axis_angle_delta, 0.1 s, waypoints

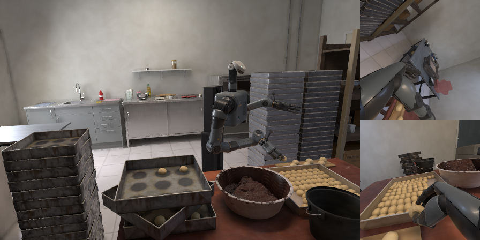R 433 -72 109, 72 17 -68, 30 -95 8, 21, tips 16 26 124, 25 64 125, 6 64 125, -13 41 65. L 436 352 386, 87 -50 2, -47 -80 37, 96, tips 17 13 122, 29 -106 123, 6 -107 125, -18 -107 121. Base. Camera 658 -1586 722, -56 80 -23, 83 56 -4

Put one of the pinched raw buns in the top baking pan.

right position: -0.5 -2.8 1.2; rotation: 0.05 -0.25 -0.97 4.0; gripper: 0.6; thumb: 0.0 0.3 0.0; index: 0.0 -0.1 0.0; middle: 0.0 -0.2 -0.1; ring: 0.0 0.0 0.0
left position: -0.1 0.1 0.0
base: 0.0 0.0 0.0
